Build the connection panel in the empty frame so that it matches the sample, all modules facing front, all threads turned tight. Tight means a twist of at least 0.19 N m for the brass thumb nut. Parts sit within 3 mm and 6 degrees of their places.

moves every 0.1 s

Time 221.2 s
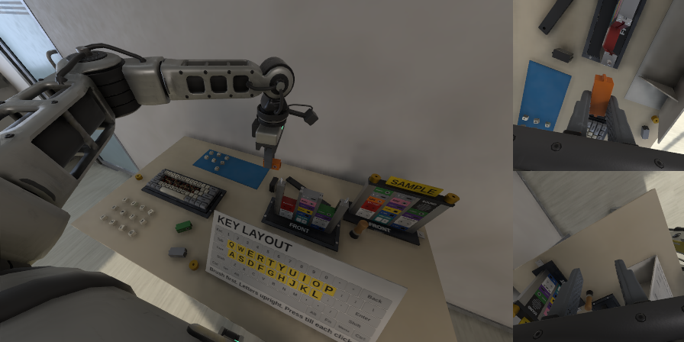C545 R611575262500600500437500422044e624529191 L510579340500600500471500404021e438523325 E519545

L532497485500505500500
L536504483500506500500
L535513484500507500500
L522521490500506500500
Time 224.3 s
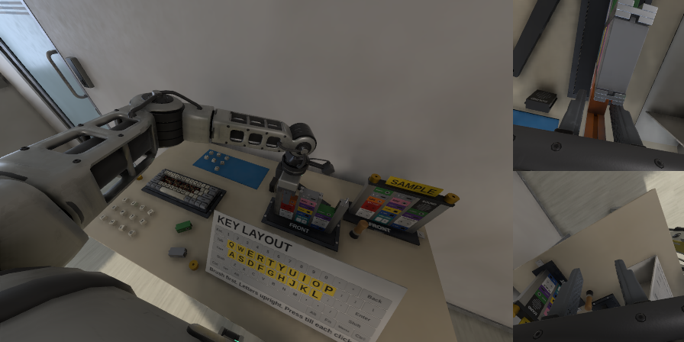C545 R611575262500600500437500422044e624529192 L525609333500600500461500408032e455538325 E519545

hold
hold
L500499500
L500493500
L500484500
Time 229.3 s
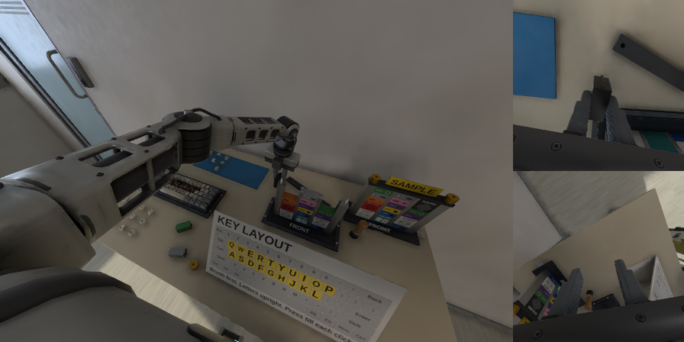C545 R611575262500600500437500423044e624529191 L522621363500600500585500447021e467545322 E519545

L538457488500529500500
L539454485500532500500
L537453482500533500500
L533452476500533500500
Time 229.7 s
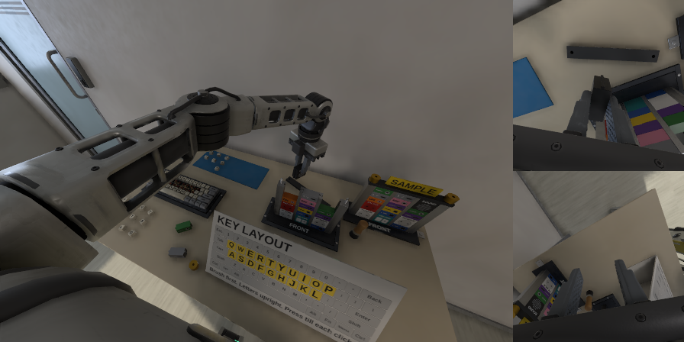C545 R611575262500600500437500423044e624529191 L540599356500600500547500412021e477536320 E519545

L528452470500533500500
L522453464500533500500
L517455459500532500500
L512457455499530500500
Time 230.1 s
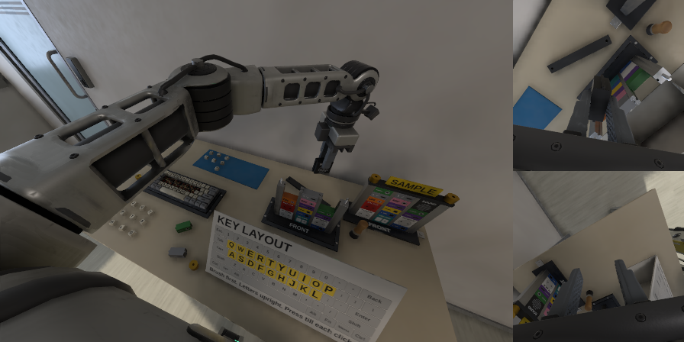C545 R611575262500600500437500422044e624529192 L549579340500600501500501400021e479525319 E519545

L509460452499530500500
L507476456499528500500
L506503463499523500500
L504524476500515500500
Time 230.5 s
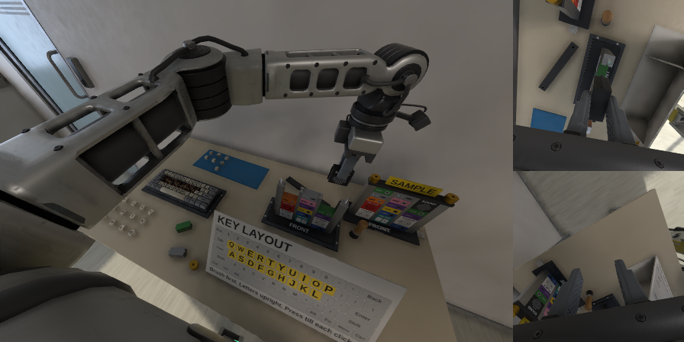C545 R611575262500600500437500422044e624529192 L552573322500600500463500407021e479520319 E519545

L502532490
L500530498499501500500
L500524500
L500515500500500500500
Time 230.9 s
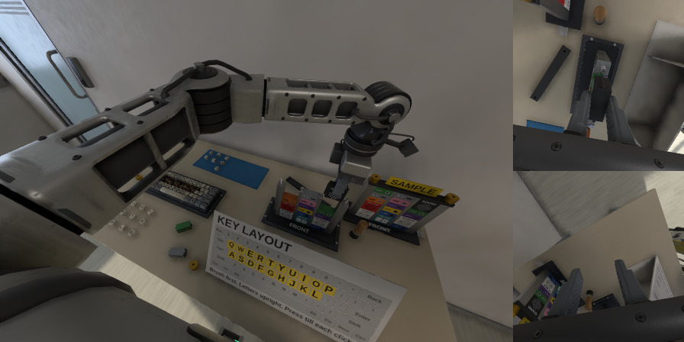C545 R611575262500600500437500422044e624529191 L552585321500600499460500408021e480526319 E519545

L500506500
hold
hold
hold
L500503501
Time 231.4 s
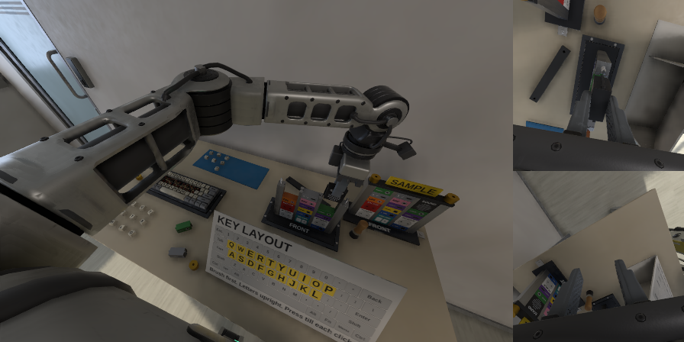C545 R611575262500600500437500422044e624529191 L552586321500600500460500408021e480527319 E519545

L500506501
L500508501
L500507500
hold
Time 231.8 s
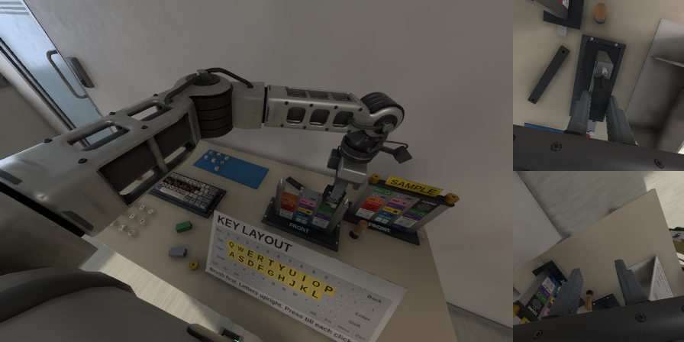C545 R611575262500600500437500423044e624529192 L552589321500600500460500408021e480528319 E519545

L500502500
hold
hold
L500505500
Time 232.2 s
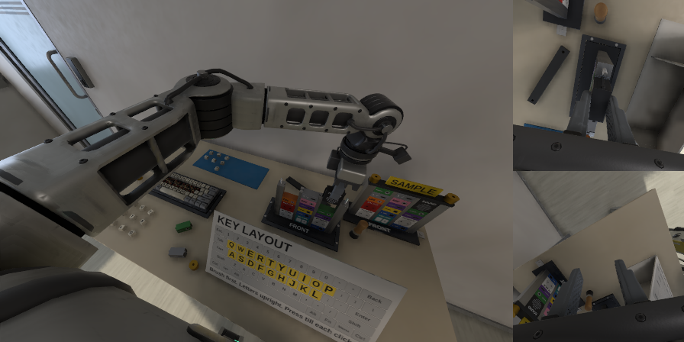C545 R611575262500600500437500422044e624529192 L552589321500600500460500408021e480529319 E519545

L500510500
L500516500
L500519500
L500517500
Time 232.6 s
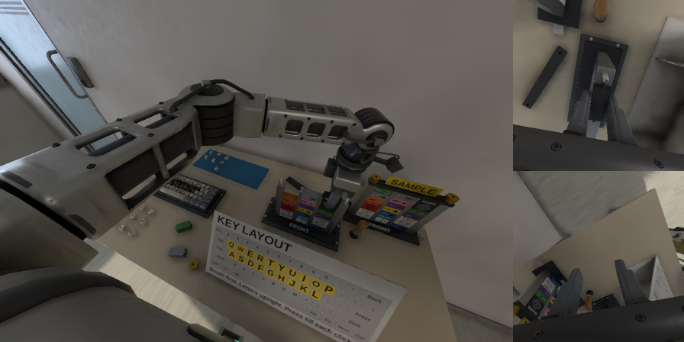C545 R611575262500600500437500422044e624529192 L552596321500600500460500408021e480532319 E519545

L500511500
L500506500
hold
hold
hold
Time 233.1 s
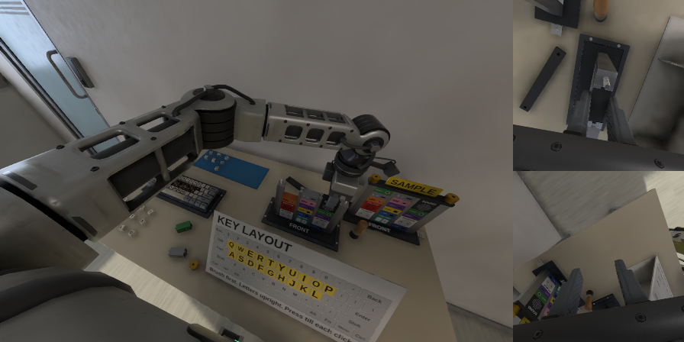C545 R611575262500600500437500422044e624529192 L552598321500600500460500408021e480534319 E519545

L500499500500500500523
hold
hold
hold
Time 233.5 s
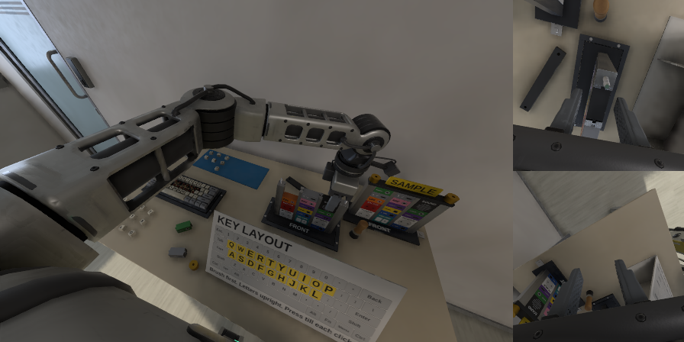C545 R611575262500600500437500422044e624529192 L552598321500600500460500408044e480534319 E519545

L500496500
L500488500
L500475500500499500500
L500461500500498500500
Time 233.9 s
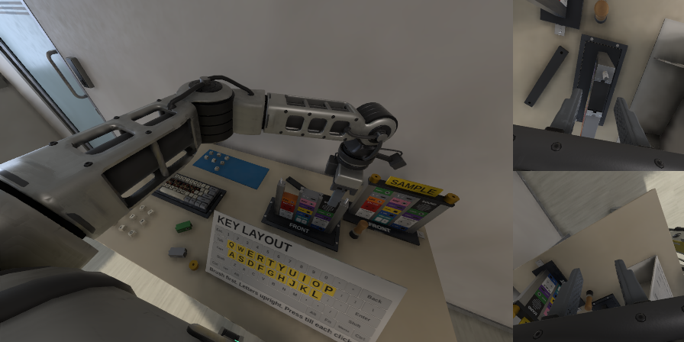C545 R611575262500600500437500422044e624529191 L552591321500600500461500408044e480531319 E519545

L489456500500497500500
L470460500500496500500
L451473501500496501500
L440488500500496501500e441490514
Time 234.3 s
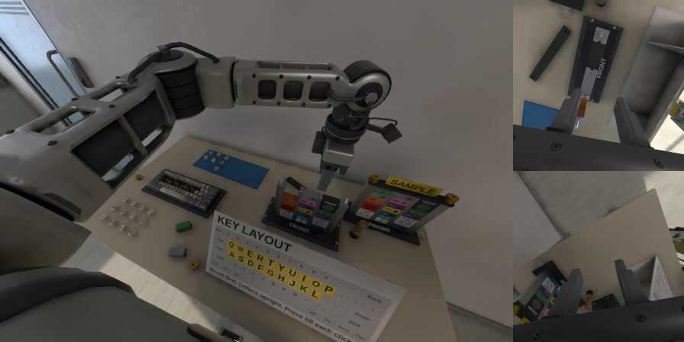C545 R611575262500600500437500422044e624529191 L537576321500600501466500406044e468522323 E519545

L435500500500496500500e436495510
L433505500499496500500
L433506499499496501500
L433506499500496501500
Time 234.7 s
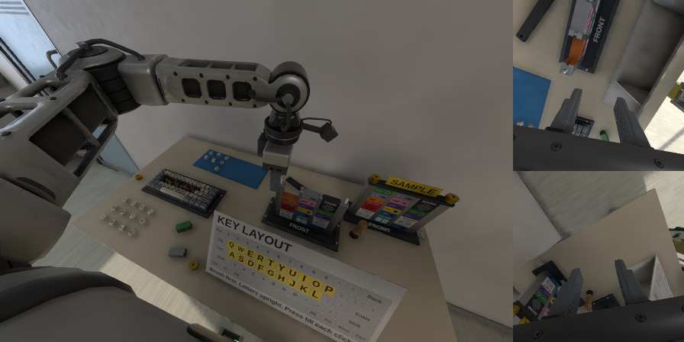C545 R611575262500600500437500422044e624529191 L509577321500600501472501404044e440521325 E519545

L433507499500496501500
L433507500499496501500
L433509500499496501500
L434513500499496501500
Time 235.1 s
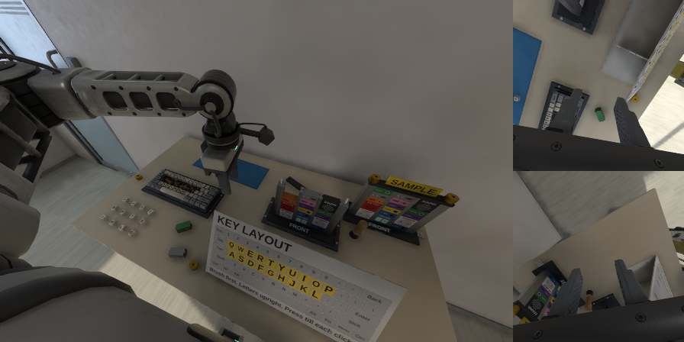C545 R611575262500600500437500422044e624529191 L480580321500600501478501403044e412524316 E519545

L440522499500497500500
L449536499500497500500
L462546500
L478549500e490510488
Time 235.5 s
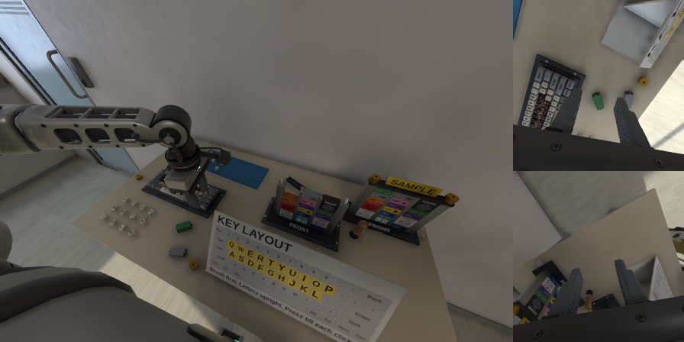C545 R611575262500600500437500423044e624529192 L461596321500600500481500402044e393530301 E519545

L491543500
L497530500
L500517500
L500507500500499500500
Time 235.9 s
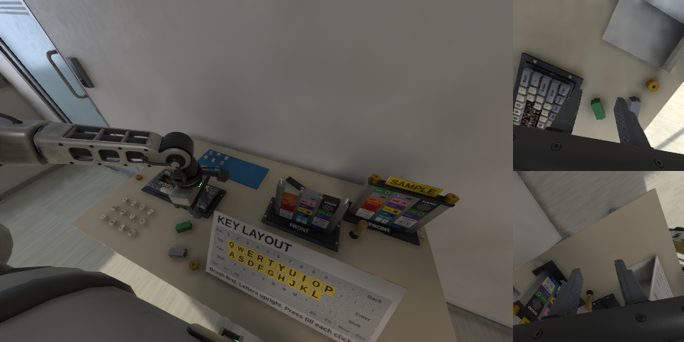C545 R611575262500600500437500423044e624529191 L459608321500600500481500402044e393533301 E519545

L500501500
hold
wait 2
B499500501
B493500511
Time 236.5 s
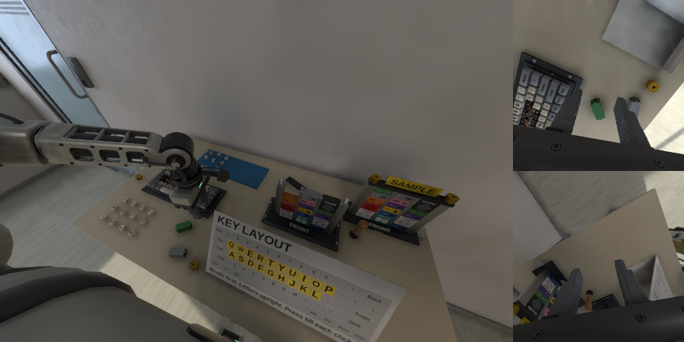C545 R611575262500600500437500422044e624529191 L459608321500600500482500402044e393533301 E519545

B482500528
R499499499 B472499544
R498499499 L498500498 B468498550
L499500499 B472499544
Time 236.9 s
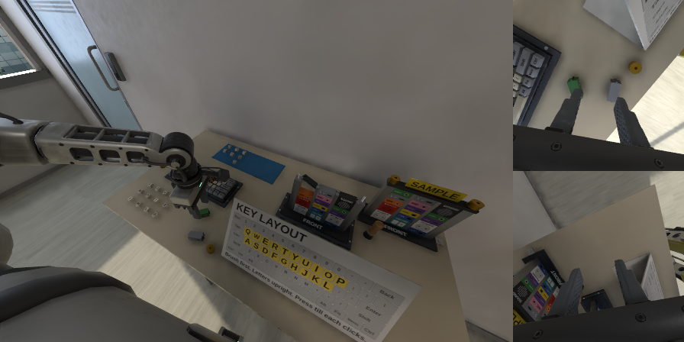C545 R611575262500600500437500423044e625529192 L459608321500600500482500402044e393533301 E519545

B482500527
hold
R501500500 L502501502
R502500500
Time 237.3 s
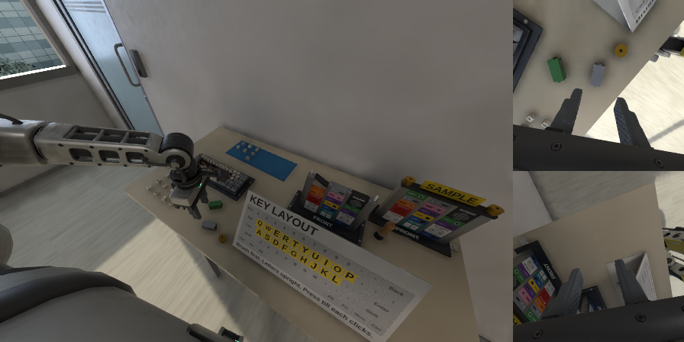C545 R611575262500600500437500423044e624529192 L459608321500600500482500402044e393533301 E519545

L500500500
hold
hold
hold
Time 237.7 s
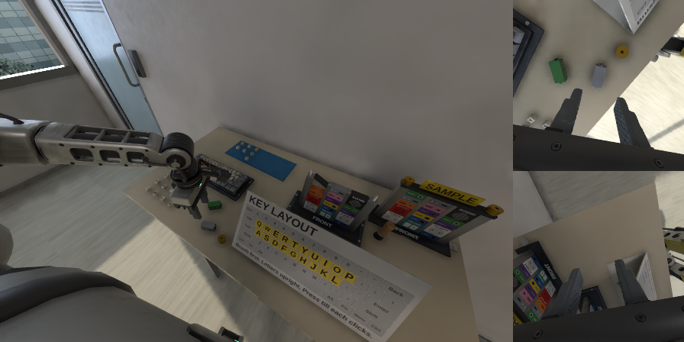C545 R611575262500600500437500422044e624529191 L459608321500600500482500402044e393533301 E519545

L500505500
L500510499
L501517499500501500500
L501521499
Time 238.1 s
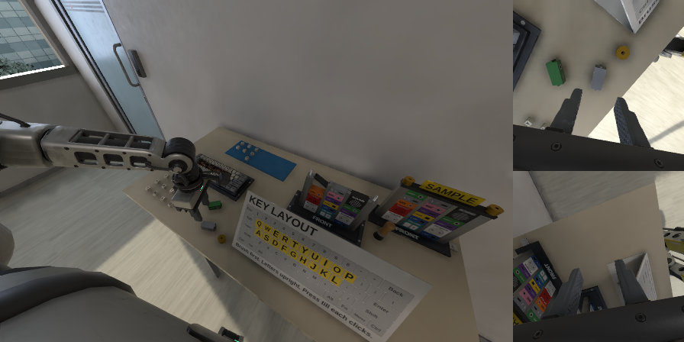C545 R611575262500600500437500422044e624529192 L459612321500600500481500402044e394535302 E519545

L500519500
L500513500
hold
L500502500
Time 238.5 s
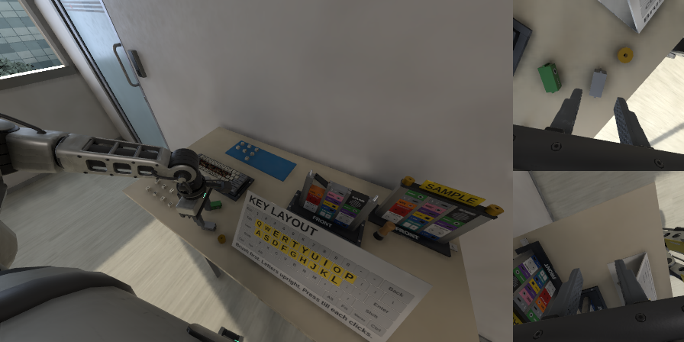C545 R611575262500600500437500422044e624529191 L460618321500600500481500402044e395537303 E519545

hold
hold
L500508500
L500517500
L500527500
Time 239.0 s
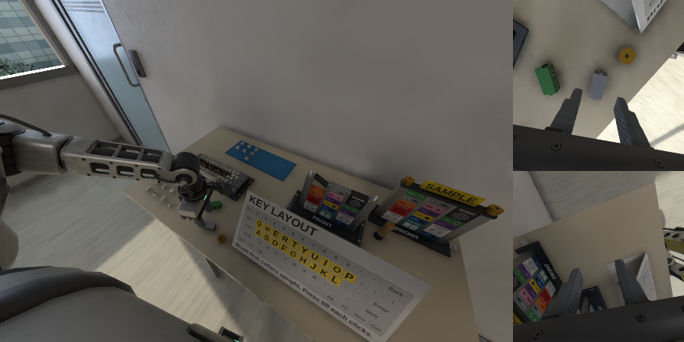C545 R611575262500600500437500422044e624529192 L460622321500600500481500402044e396538303 E519545

L500533501
L500529500
L500520500
L500510500
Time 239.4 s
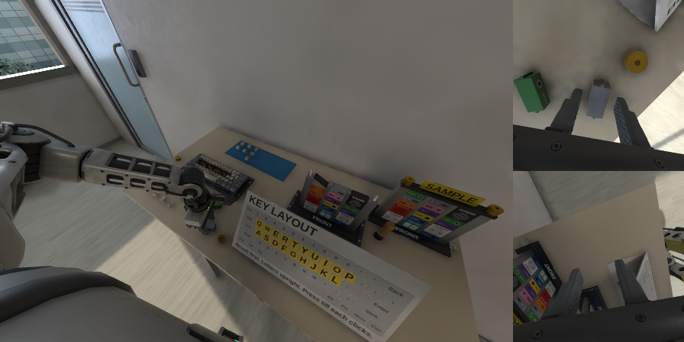C545 R611575262500600500437500422044e624529191 L459634321500600500481500402044e399543305 E519545

L500503500
hold
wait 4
L500499501
hold
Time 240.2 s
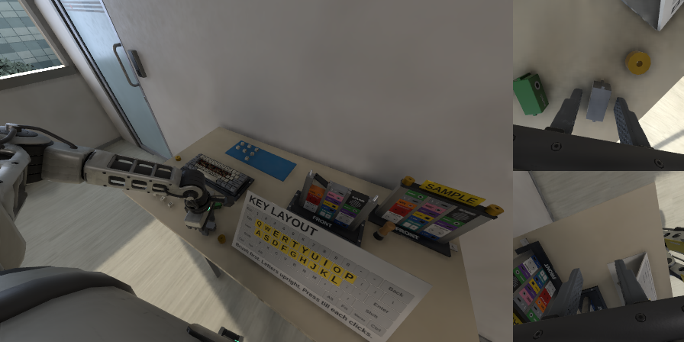C545 R611575262500600500437500422044e624529191 L459634321500600500481500402044e399543305 E519545

hold
hold
L500500500499500500460
L500500500499500500460
L501500500500500500461
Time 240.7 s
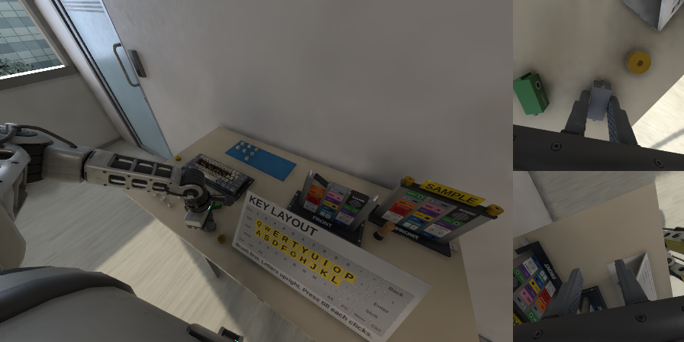C545 R611575262500600500437500422044e624529191 L459634321500600499481499402021e399543305 E519545

hold
hold
hold
L500496500
L500489500
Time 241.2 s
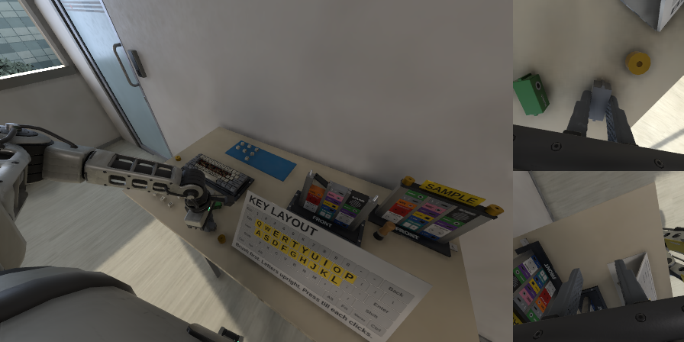C545 R611575262500600500437500422044e624529191 L460634321500600500481500402021e399543305 E519545

L500476500
L499462500e489482494
L499450500e487478492
L500441500e488479491
